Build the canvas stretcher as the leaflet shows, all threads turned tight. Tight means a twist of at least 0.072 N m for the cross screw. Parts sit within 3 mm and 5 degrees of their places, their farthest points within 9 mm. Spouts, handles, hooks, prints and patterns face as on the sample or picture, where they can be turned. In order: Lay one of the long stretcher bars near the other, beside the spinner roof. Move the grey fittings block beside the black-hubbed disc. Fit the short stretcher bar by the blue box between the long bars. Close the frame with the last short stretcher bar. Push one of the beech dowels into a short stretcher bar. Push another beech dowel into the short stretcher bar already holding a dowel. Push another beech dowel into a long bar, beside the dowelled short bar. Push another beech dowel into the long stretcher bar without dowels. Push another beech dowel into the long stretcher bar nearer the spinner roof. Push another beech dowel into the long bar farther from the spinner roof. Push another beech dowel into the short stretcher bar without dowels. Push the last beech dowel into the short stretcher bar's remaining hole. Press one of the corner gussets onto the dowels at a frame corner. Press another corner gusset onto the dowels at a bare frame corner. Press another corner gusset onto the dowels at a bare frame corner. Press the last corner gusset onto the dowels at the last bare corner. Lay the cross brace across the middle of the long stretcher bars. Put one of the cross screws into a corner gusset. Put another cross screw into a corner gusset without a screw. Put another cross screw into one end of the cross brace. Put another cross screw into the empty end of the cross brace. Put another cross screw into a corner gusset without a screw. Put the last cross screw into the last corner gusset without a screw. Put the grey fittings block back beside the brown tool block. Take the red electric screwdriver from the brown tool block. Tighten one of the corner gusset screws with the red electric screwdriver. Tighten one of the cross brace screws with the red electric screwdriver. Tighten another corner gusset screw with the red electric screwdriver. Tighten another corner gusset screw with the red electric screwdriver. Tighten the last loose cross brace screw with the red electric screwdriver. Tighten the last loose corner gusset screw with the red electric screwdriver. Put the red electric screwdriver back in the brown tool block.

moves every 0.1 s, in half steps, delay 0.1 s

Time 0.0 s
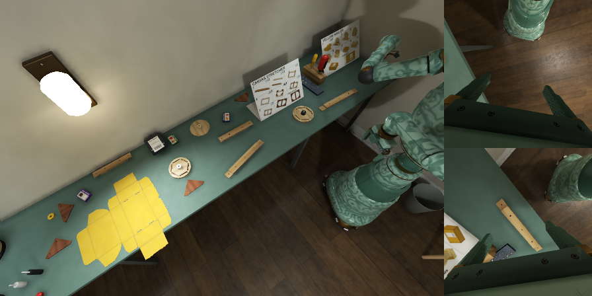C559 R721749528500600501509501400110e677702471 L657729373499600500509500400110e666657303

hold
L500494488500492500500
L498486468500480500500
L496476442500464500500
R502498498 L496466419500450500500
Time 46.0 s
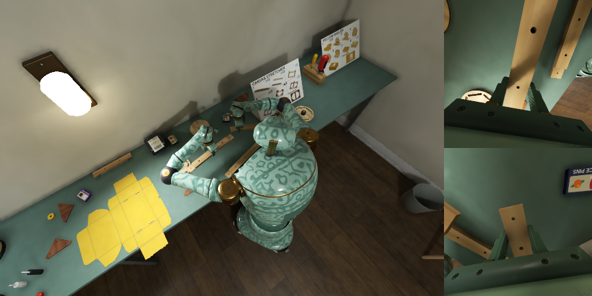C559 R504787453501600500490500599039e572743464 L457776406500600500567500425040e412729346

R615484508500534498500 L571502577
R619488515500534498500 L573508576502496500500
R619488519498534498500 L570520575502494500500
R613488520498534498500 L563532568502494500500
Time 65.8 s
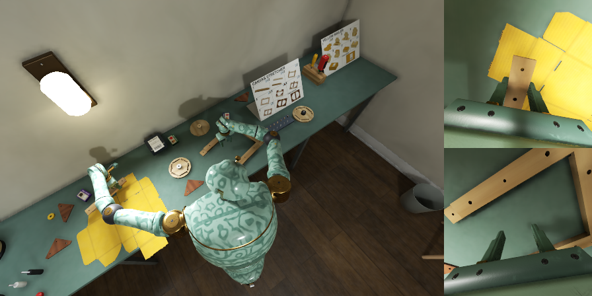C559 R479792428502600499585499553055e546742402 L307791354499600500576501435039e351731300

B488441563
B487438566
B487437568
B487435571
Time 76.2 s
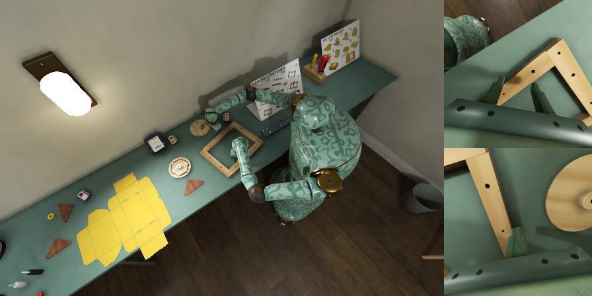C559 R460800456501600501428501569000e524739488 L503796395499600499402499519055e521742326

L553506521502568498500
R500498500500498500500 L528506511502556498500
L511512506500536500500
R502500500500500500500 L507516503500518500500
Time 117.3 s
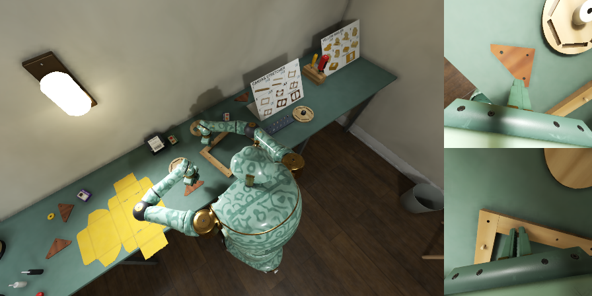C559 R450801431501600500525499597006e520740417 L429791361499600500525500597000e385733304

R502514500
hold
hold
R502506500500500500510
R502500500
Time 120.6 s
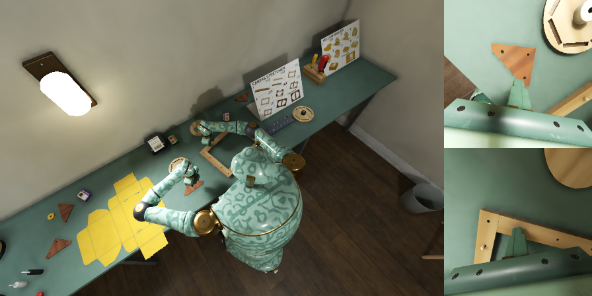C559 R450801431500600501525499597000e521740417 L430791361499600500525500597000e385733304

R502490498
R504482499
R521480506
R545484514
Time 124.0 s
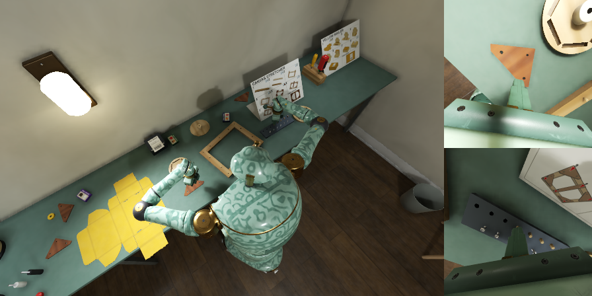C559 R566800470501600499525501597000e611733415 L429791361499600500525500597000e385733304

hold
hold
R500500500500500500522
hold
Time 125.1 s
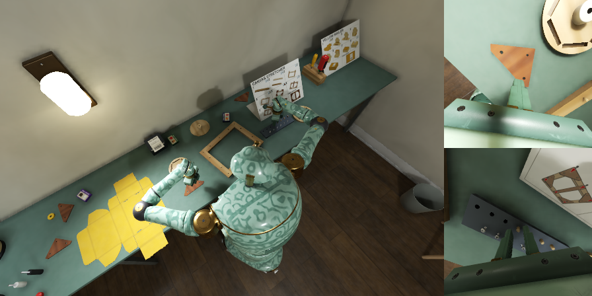C559 R566800470501600499525501597022e610733415 L429791361499600500525500597000e385733304

R500512498
hold
hold
hold
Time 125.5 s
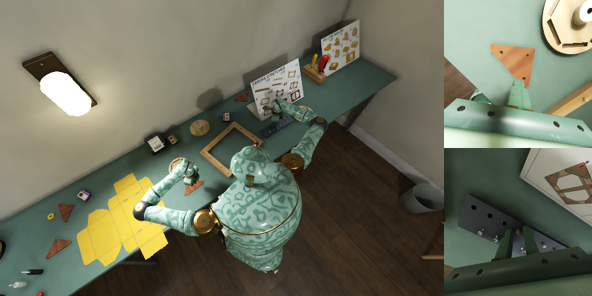C559 R566803470501600499525501597022e610734415 L429791361499600500525500597000e385733304

R500500500500500500478
hold
hold
hold
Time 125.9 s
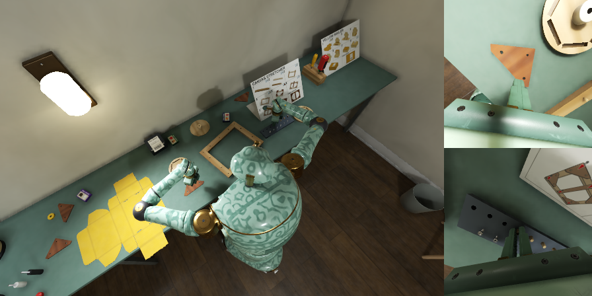C559 R566803470501600499525501597006e610734415 L429791361499600500525500597000e385733304

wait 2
R500478498
R495458493
R474458468
R451474442
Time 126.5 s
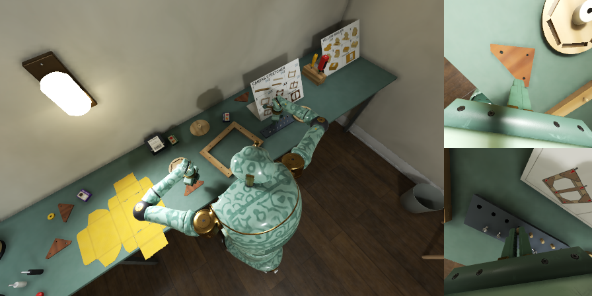C559 R565798469501600499525501597006e611733415 L429791361499600500525500597000e385733304

R433488425
R428494419
R428498416
R428500416
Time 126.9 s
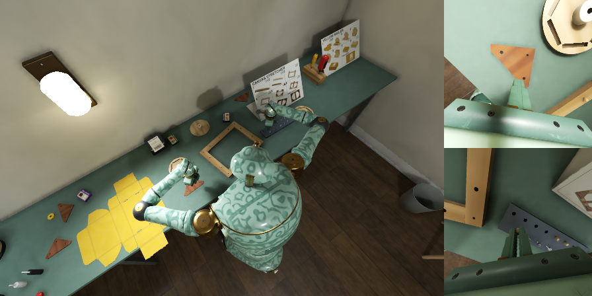C559 R551795454501600499525500597006e611733414 L429791361499600500525500597000e385733304

R428500417
R428500416
R428500417
R426500418
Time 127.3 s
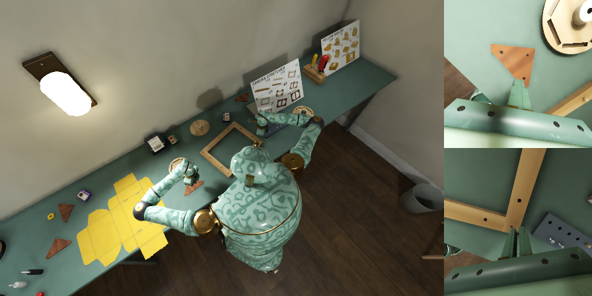C559 R536795437502600499525500597006e606734418 L429791361499600500525500597000e385733304

R428498417
R428498417
R428500417e426512530
R428500417
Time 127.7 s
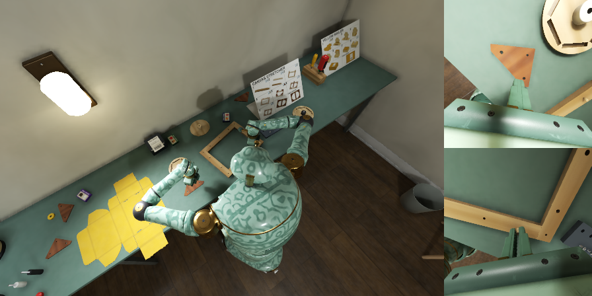C559 R521795420502600500525500597006e594738424 L429791361499600500525500597000e385733304

R428498417
R428498417
R428500419
R431502421
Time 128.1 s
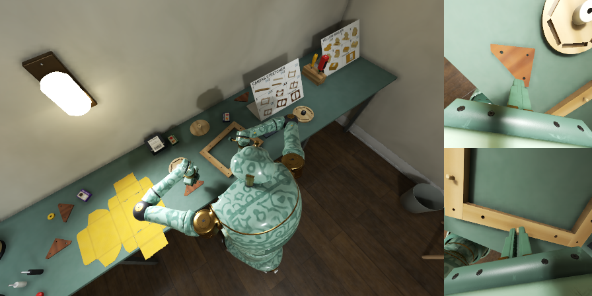C559 R506795403502600500525500597006e575741429 L429791361499600500525500597000e385733304

R438502428
R451504442
R472510467
R492516487
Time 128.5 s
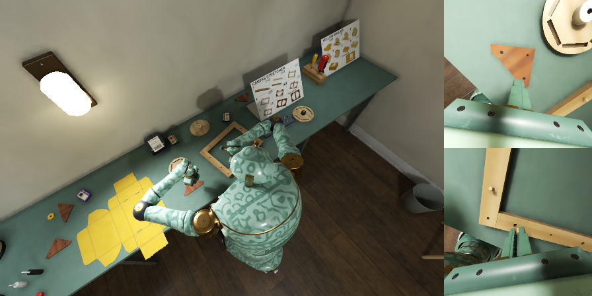C559 R494796390502600500525499597006e555744429 L429791361499600500525500597000e385733304

R500512498
R502506500
hold
hold
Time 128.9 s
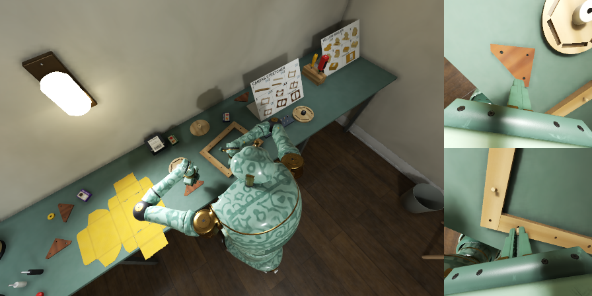C559 R493798390502600500525500597006e554746428 L429791361499600500525500597000e385733304

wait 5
R500504500
R502510500
R502512500
R502510500
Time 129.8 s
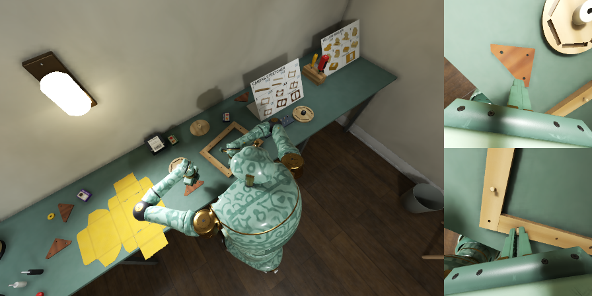C559 R493800390502600500525500597006e554747428 L429791361499600500525500597000e385733304

R500510500
R500512500
hold
hold
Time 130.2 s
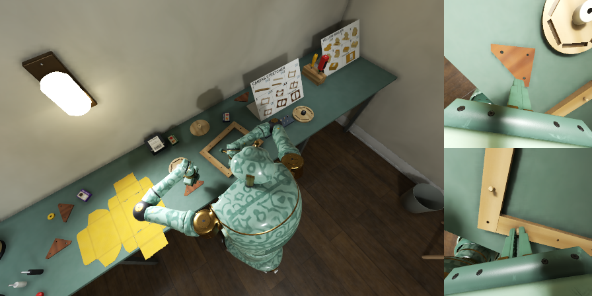C559 R493801390502600500525500597006e554748428 L429791361499600500525500597000e385733304

hold
R500504500500500500510
R500500500
hold
R502492498
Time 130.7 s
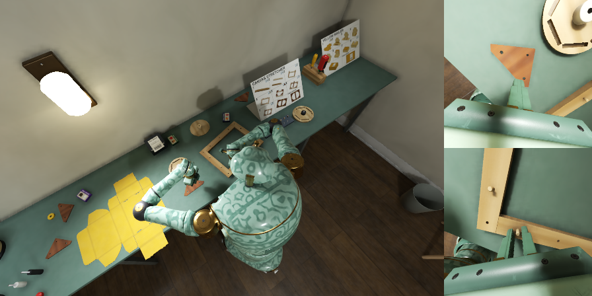C559 R493802390502600500525500597016e554748428 L429791361499600500525500597000e385733304

R502484498
R502474500
R500480500
hold
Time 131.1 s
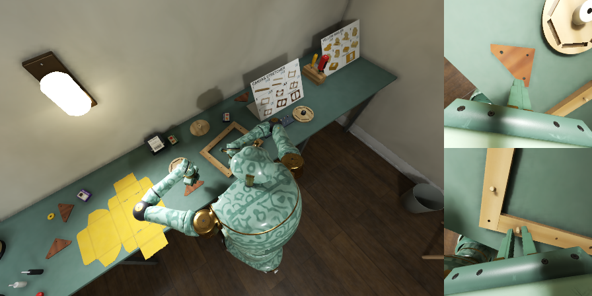C559 R494799390502600500525500597016e554746428 L429791361499600500525500597000e385733304

hold
hold
R502498500500500500484
hold
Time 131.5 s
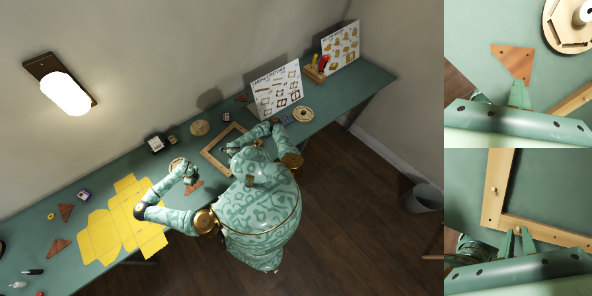C559 R493798390502600500525500597016e554746429 L429791361499600500525500597000e385733304

hold
R500500498
hold
hold
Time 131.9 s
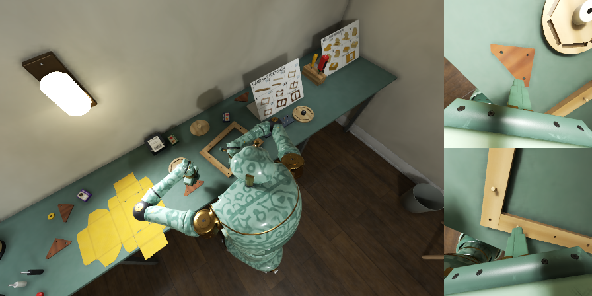C559 R494798390502600500525500597000e554746429 L429791361499600500525500597000e385733304

hold
R502508500
R502518500
R504522499
R504522499
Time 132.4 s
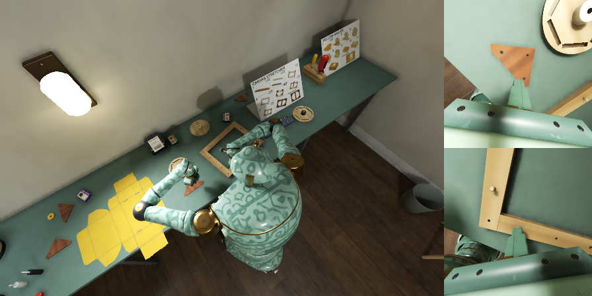C559 R494799390501600500525500597000e554747428 L429791361499600500525500597000e385733304

R504530499
R504532501
R504530501
hold
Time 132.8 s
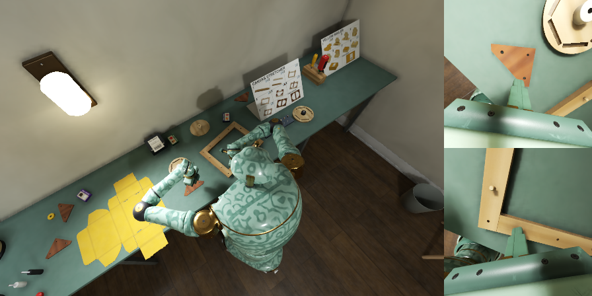C559 R494801389501600500525499597000e555747428 L429791361499600500525500597000e385733304

hold
R502514500
R502500500
R502490500
R504482501
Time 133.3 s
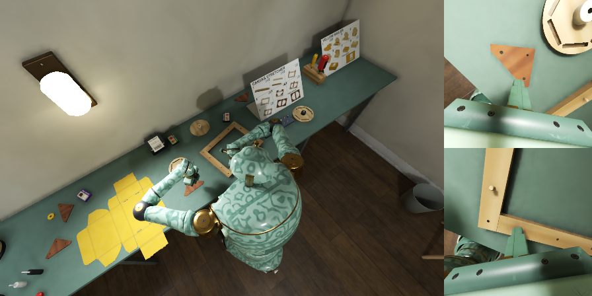C559 R494800390502600500525500597000e554747428 L429791361499600500525500597000e385733304

R515480514
R530486531
R548492552e574490505
R563494568
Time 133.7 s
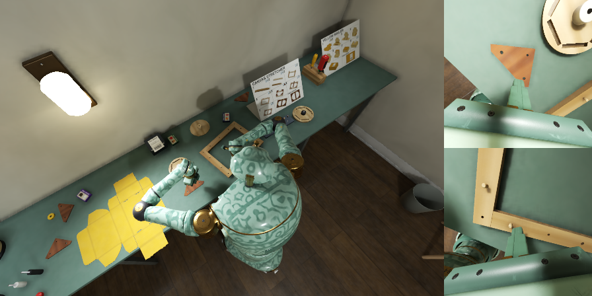C559 R498797394502600500525500597000e559745429 L429791361499600500525500597000e385733304

R573498578
R573500580
R573500580
R573498580
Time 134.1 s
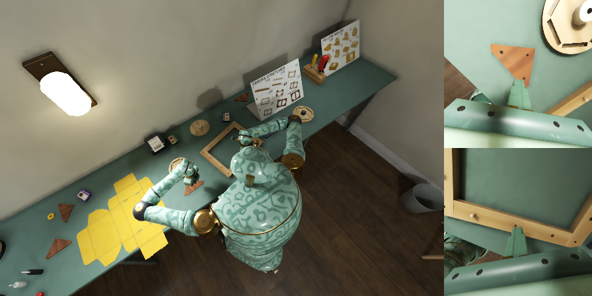C559 R513797410501600499525501597000e580741428 L429791361499600500525500597000e385733304

R576498582
R576500582
R576500582
R576500582
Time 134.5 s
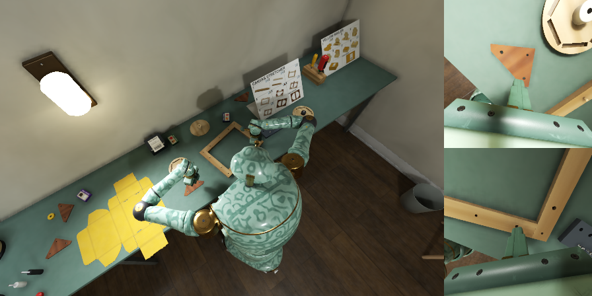C559 R528797426501600499525501597000e598737422 L429791361499600500525500597000e385733304

R573498580
R573498580
R574500582
R573500580
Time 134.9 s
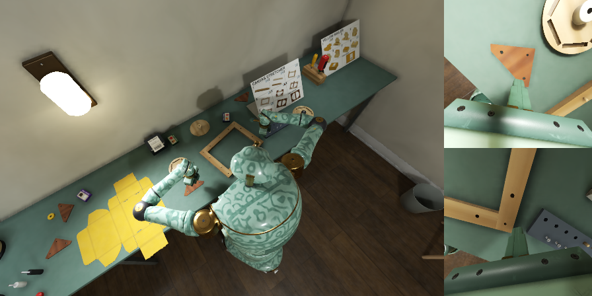C559 R544797443501600498525501597000e609734416 L429791361499600500525500597000e385733304

R575500580
R573498580
R573500580
R571500579
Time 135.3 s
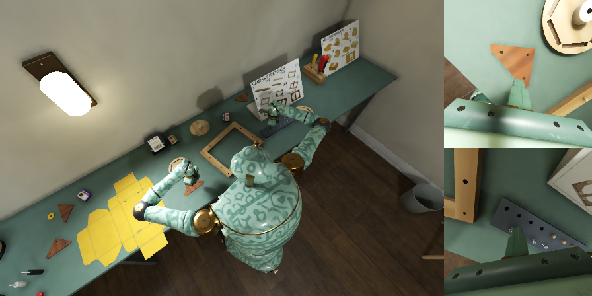C559 R562797462500600498525502597000e613733413 L429791361499600500525500597000e385733304

R563500570
R553502557
R531510535
R510516512
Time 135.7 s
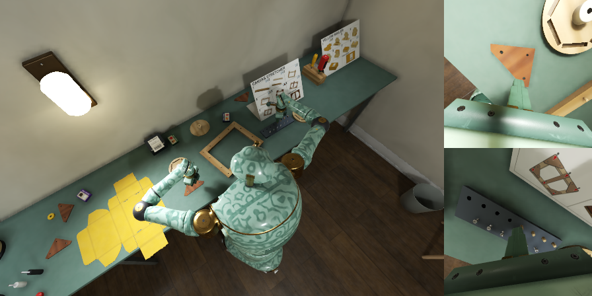C559 R572797474500600498525502597000e612733414 L429791361499600500525500597000e385733304

R500512500
hold
hold
R500500500500500500522
hold
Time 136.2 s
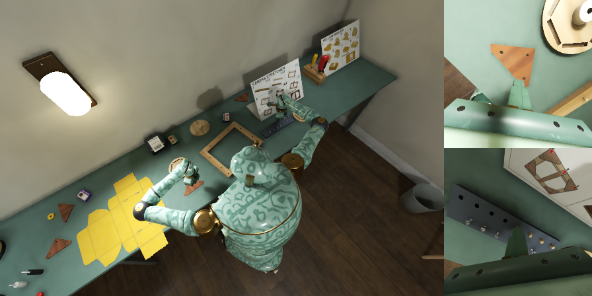C559 R573800474501600499525501597000e611734414 L429791361499600500525500597000e385733304

hold
hold
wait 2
R500508498
R500514498
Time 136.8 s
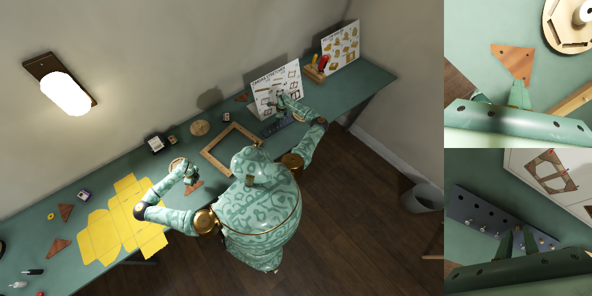C559 R573800475501600498525501597022e611734415 L429791361499600500525500597000e385733304

R500516498
R500512500
hold
hold
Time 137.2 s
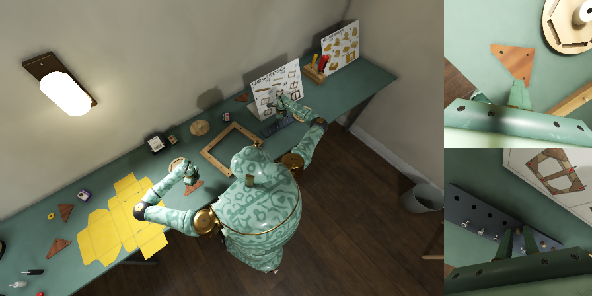C559 R572803474501600498525501597022e610735415 L429791361499600500525500597000e385733304

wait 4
R502500498
hold
hold
R500498500
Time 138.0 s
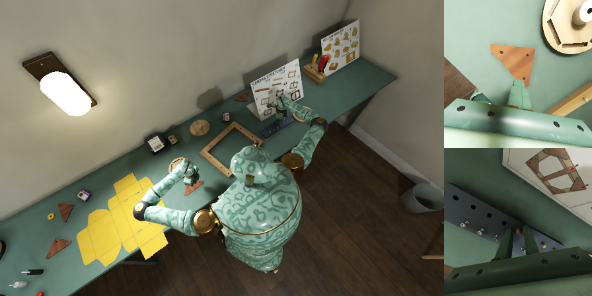C559 R573803474501600498525501597022e610735415 L429791361499600500525500597000e385733304

R500498500502500500478
hold
R502498498500500500500
hold
R500500500
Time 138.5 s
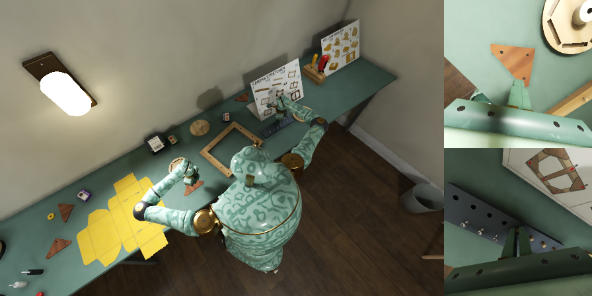C559 R573803474501600499525501597006e611735414 L429791361499600500525500597000e385733304

hold
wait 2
R500476498
R491456497500502500500
R456458494500510500500
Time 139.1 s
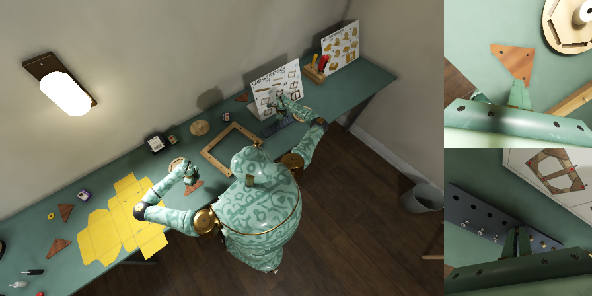C559 R573802474501600499525501597006e611734414 L429791361499600500525500597000e385733304

R417476489500516500500
R392488487500516500500e453500531
R388494486500512500500
R388498486500512500500
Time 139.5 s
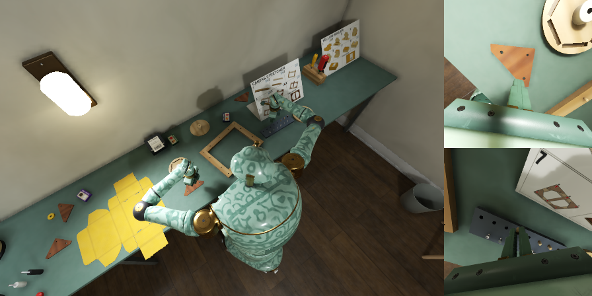C559 R558796473501600499533501594006e605733419 L429791361499600500525500597000e385733304

R390500485500514500500
R390498487500516502500
R388498488500516502500
R388498486500514500500
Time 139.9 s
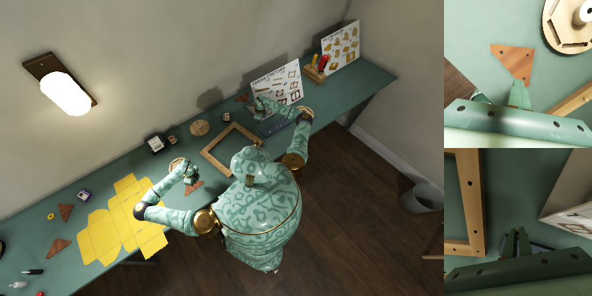C559 R535795470501600499543500590006e591735426 L429791361499600500525500597000e385733304

R390500485500514500500
R388500486502514502500
R388498486502514502500
R390498485500512500500
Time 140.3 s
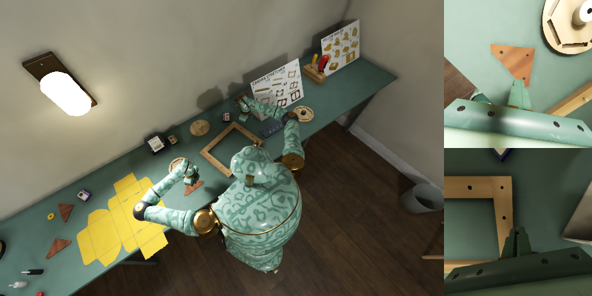C559 R511795468502600499552500585006e572737430 L429791361499600500525500597000e385733304

R392500485500510500500
R402500485502512500500
R421502490502514502500
R454510494500510502500
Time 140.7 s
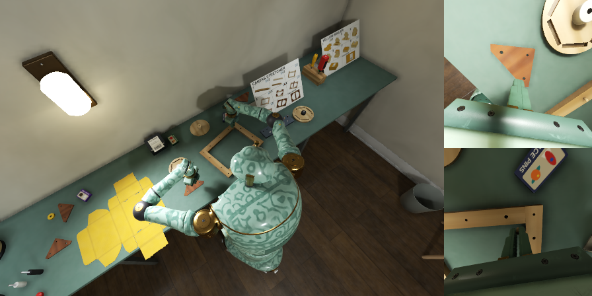C559 R489795466502600499559499580006e551737430 L429791361499600500525500597000e385733304

R481518497500506502500
R498514500
hold
hold
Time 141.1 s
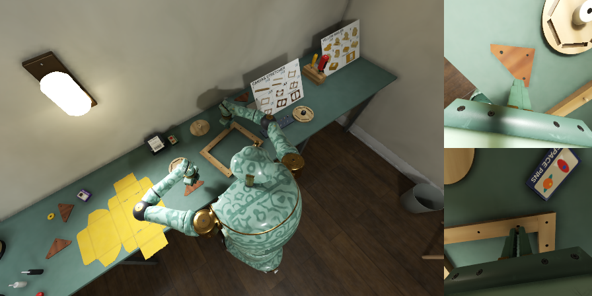C559 R483798465501600500564499577006e545739428 L429791361499600500525500597000e385733304

hold
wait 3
R502506500
R502512500
R500514500
